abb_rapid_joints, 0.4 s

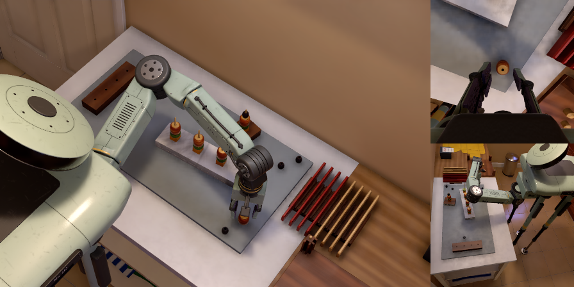R joints -15 107 83 118 -108 -88 -130, 512 -300 71, 0 0 -100, 44 -90 0, 45. Torso joints 592. Base. Camera -278 -679 1649, 48 30 -82, 60 -80 6
MoveAbsJ [-15.3,107.0,83.1,118.4,-108.4,-88.0,-129.7], vmax, fine, tool0;
g_MoveTo 44.6;
Set_torso [591.9];
Set_base [0.0,0.0,0.0];

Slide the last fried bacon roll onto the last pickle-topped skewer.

MoveAbsJ [-15.3,106.5,83.7,118.7,-107.5,-87.4,-129.9], vmax, fine, tool0;
Set_base [-0.2,0.1,0.0];
